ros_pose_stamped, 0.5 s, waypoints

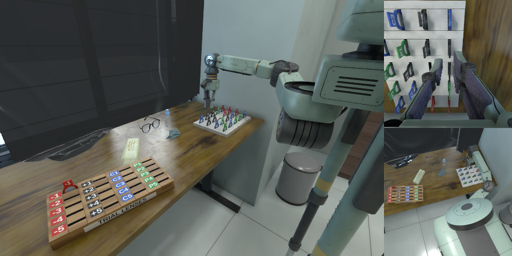R 697 -372 110, 0 1 -100, 99 -11 0, 18. Base. Camera 237 523 451, 49 -75 -44, -83 -55 2
pose: {position: {x: 0.6972, y: -0.3722, z: 0.1102}, orientation: {x: -0.745, y: -0.667, z: -0.004, w: 0.002}}
gripper: {position: 0.0180}
base: {forward: 0.0000, left: 0.0000, turn_left: 0.000}

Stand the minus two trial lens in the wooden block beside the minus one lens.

pose: {position: {x: 0.6839, y: -0.5386, z: 0.0954}, orientation: {x: -0.745, y: -0.667, z: -0.002, w: -0.001}}
